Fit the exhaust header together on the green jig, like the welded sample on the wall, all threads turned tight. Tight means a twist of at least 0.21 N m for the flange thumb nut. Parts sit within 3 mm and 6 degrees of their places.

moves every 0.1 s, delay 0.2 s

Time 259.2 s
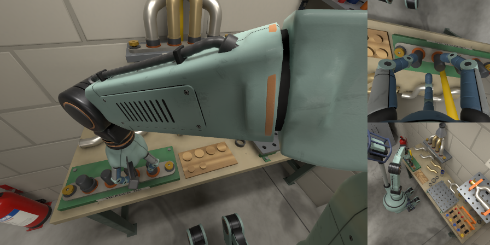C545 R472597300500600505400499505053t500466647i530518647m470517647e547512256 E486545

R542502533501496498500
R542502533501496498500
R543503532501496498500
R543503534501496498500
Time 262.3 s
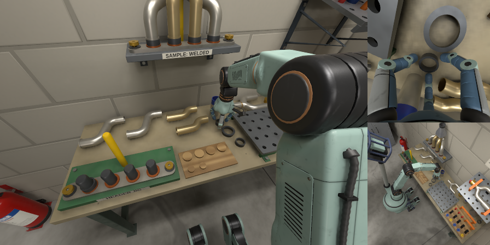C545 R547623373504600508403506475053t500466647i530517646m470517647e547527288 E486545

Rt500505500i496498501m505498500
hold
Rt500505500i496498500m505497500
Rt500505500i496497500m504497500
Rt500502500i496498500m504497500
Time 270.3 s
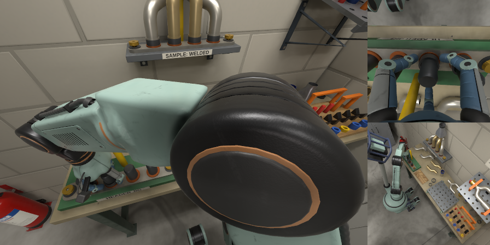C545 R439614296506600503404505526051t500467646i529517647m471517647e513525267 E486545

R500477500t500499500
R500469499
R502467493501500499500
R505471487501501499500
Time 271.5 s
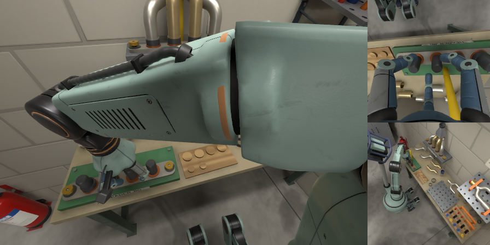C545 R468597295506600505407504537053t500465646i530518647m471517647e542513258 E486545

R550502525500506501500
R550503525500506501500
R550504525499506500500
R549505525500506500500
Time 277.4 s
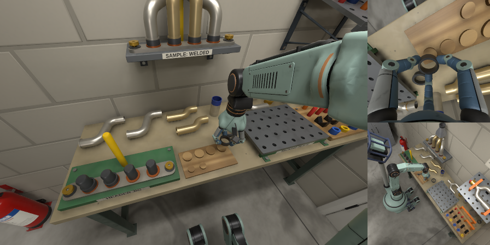C545 R537608331501600501421500561037t500473646i523513646m477513646e549511251 E486545

R452489482499493501500
R451489482499493501500
R450490482499493501500
R451491482499494501500
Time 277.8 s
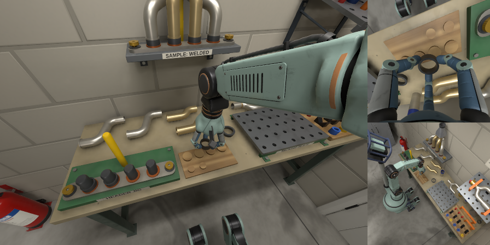C545 R516603323501600500415501552037t500473646i523513646m477513646e551511250 E486545

R451490482500493502500
R450491482500493502500
R450492482499493501500
R449493482499493500500
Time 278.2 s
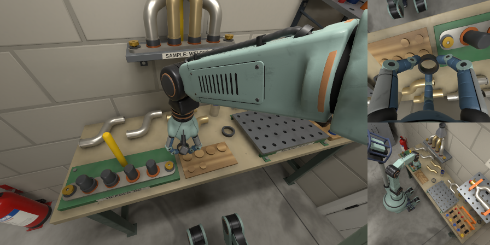C545 R495598315500600500410500544037t500473646i523513646m477513646e550511254 E486545

R450493481500493501500
R450494481500493501500
R451496482500493501500
R458501485499494500500
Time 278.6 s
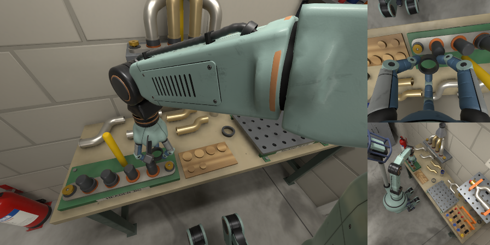C545 R473595307500600500406500534037t500473646i523513646m477513646e541514260 E486545

R468506488499496500500
R482510493500498501500
R494510498500499501500
R500506500
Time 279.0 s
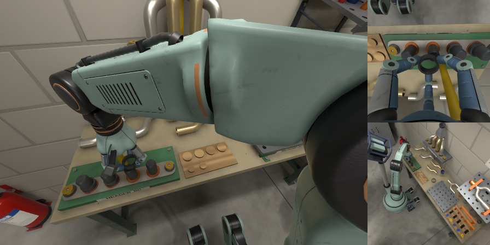C545 R456596301501600500404501527037t500473646i523513646m477513646e532517263 E486545

hold
hold
hold
hold
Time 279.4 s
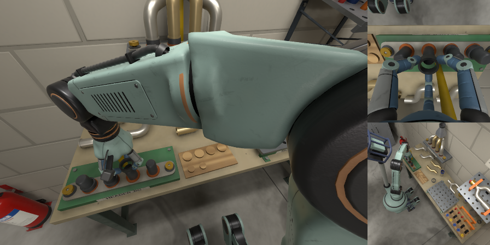C545 R456599301500600500403500526037t500473646i523513646m477513646e532517263 E486545

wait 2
R500502500
R500505500501500500500
R499508500
R499510500
R500515500
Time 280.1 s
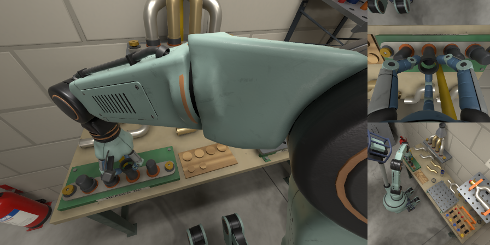C545 R456600301500600501403500526037t500473646i523513646m477513646e531517263 E486545

R500520500
R500523500
R500524500
R500519501
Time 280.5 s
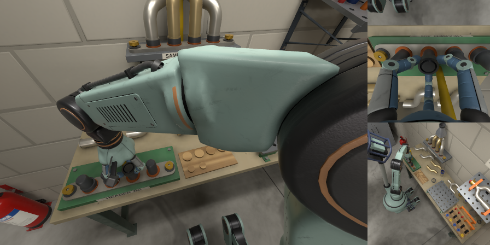C545 R456608301500600501403500526037t500473646i523513646m478513646e530518265 E486545

R500512500
R500506500
hold
hold
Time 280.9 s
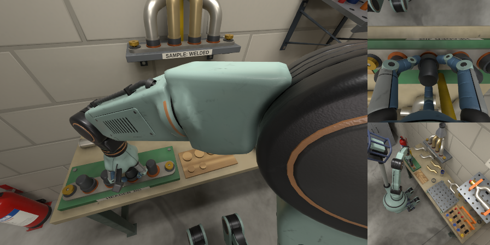C545 R456615300500600501403500526037t500473646i523513646m478513646e528519266 E486545

Rt500512496i485492494m514490493
Rt500504498i495497498m505497498
Rt500499500i501500500m499501500
Rt500497500i503501500m498502500
Rt500496500i504502500m496502500
hold
Ri502502500m497502500
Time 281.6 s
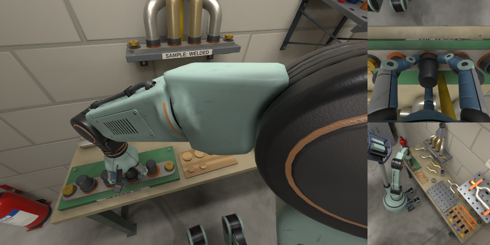C545 R456615301500600501403500526043t500470646i526514646m475515646e528519266 E486545

Rt500499500i502502500m498502500
Rt500499500m498501500
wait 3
R500495500t500498500i501501500m499501500
R500488500
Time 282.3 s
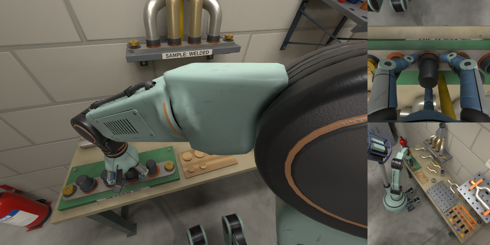C545 R456615301500600501403500526050t500467646i529516646m471516646e528519266 E486545

R500477500
R501469500
R508466501
R517468503501499499500
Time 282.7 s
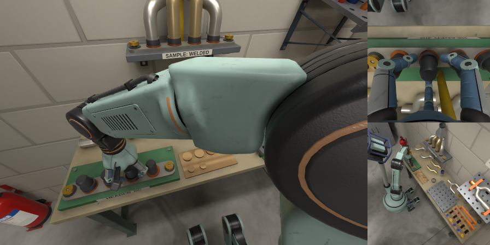C545 R456608301500600501403500526053t500465646i530517646m470517646e531517264 E486545

R532477505501498499500
R546488507501497499500
R553495508502497499500
R553499509502497499500
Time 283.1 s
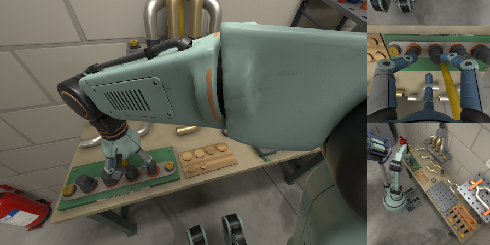C545 R466596302501600502403500524053t500465646i530517646m470517646e542513259 E486545

R554501510502497498500
R554502510502497498500
R554503509502498498500
R553504509502498497500
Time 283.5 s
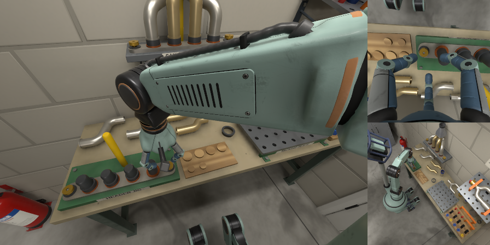C545 R490596306501600505402500519053t500465646i530517646m470517646e555510249 E486545

R554504510502497497500
R555504510503497497500
R554505510503498497500
R553505509502498497500
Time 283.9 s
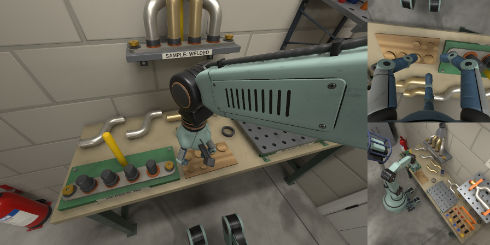C545 R514597311503600508401502515053t500465646i530517646m470517646e560509236 E486545

R554504510502498497500
R555504510503498497500
R552505509503498497500
R549504509503498497500
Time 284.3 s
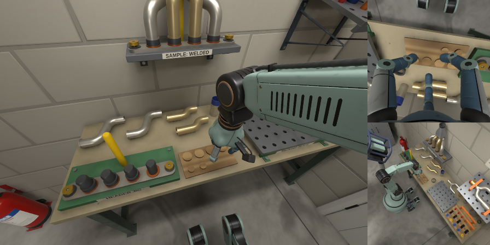C545 R537599315506599511401504512053t500465646i530517646m470517646e554509228 E486545

R537503507
R524502504501499498500
R512501503
hold
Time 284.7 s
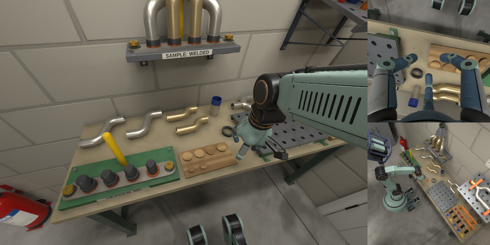C545 R555601318507599514401506510053t500465646i530517646m470517646e547510227 E486545

hold
hold
B500499500
B501497500
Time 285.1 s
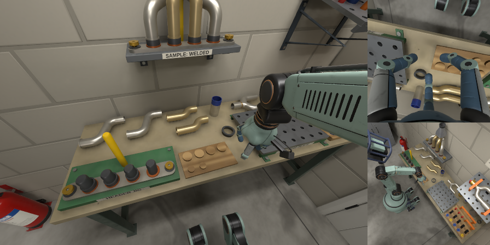C545 R557601318508599515401507509053t500465646i530517646m470517646e547510227 E486545

B502493500
B503489500
B505485500
B506482500
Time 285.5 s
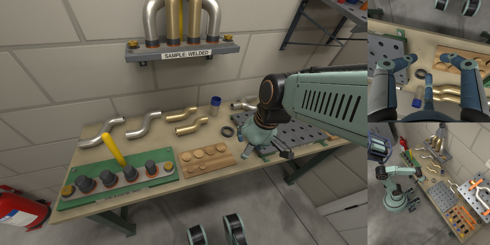C545 R557601318509599515401507509053t500465646i530517646m470517646e548510228 E486545

B507479500
B508476500
B509474500
B510471500
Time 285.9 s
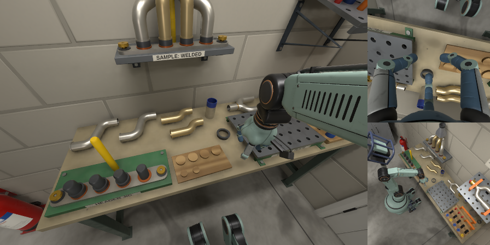C545 R557601318509599515401507509053t500465646i530517646m470517646e548510228 E486545

B511469500
B512467501
B512465501
B512463500
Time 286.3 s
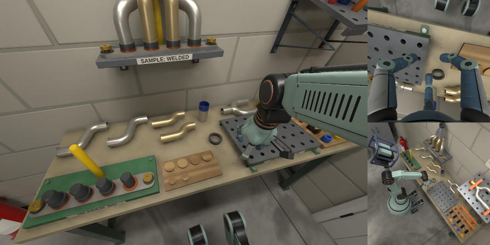C545 R557601318509599515401507509053t500465646i530517646m470517646e548510229 E486545

B513463500
B513462500
B513462500
B513461500
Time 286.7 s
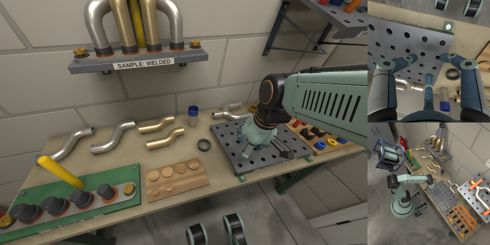C545 R557601318509599515401507509053t500465646i530517646m470517646e548510229 E486545

B513462500
B513463500
B512465500
B512466501
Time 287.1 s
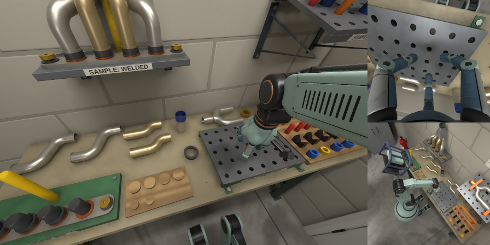C545 R557601318509599515401507509053t500465646i530517646m470517646e548510229 E486545

B511468501
B510469500
B509471500
B509474500
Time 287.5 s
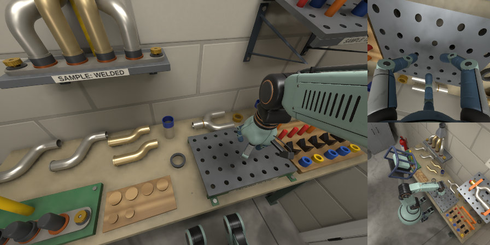C545 R557601318509599515401507509053t500465646i530517646m470517646e548510228 E486545

B508478500
B507481500
B505484500
B504487500
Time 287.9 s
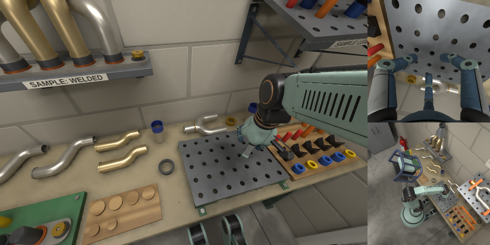C545 R557601318509599515401507509053t500465646i530517646m470517646e547510228 E486545

B503491500
B502495500
hold
hold
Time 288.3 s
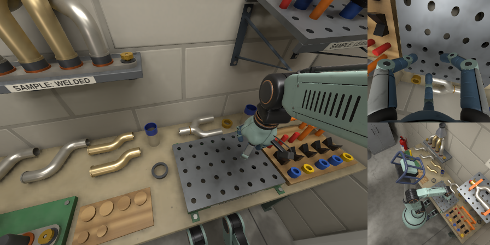C545 R557601318508599515401507509053t500465646i530517646m470517646e547510227 E486545

hold
hold
R501500501
R502500506502500499500
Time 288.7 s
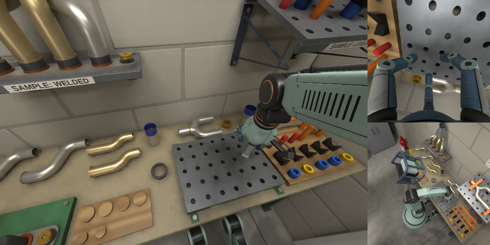C545 R557601318509599515401507509053t500465646i530517646m470517646e547510227 E486545

R505499513505501497500
R510498523510502495500
R515498532514502494500
R518498538516502493500
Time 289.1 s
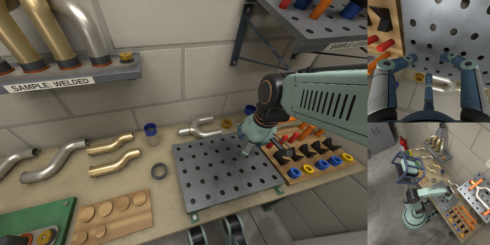C545 R560600324513597522401510511053t500465646i530517646m470517646e547509229 E486545

R520498541517503492500
R523497541517504492500
R525496541518504492500
R529496541518505492500
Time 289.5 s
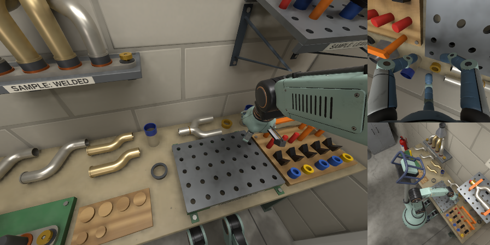C545 R569599342524587543403517519053t500465646i530517646m470517646e547509236 E486545

R533496539516505493500
R538494536514506494500
R542492531512507496500
R547492525509508497500
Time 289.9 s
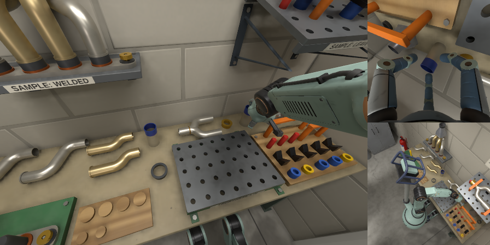C545 R583597360536572559407521531053t500465646i530517646m470517646e547510247 E486545

R550492520507509497500
R551491515504509498500
R552491512502508498500
R554493511500507498500
